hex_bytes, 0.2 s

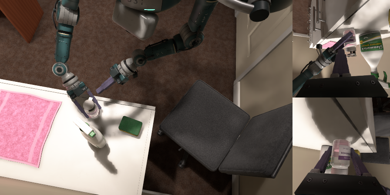R -204 897 279, 52 58 -63, 77 0 64, 57. L -167 824 350, -75 50 -44, 51 0 -86, 0. Camera 1726, 4 93 36, 100 -4 0

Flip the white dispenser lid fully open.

8008008008008008005C978A8428CF80F80E802FE0
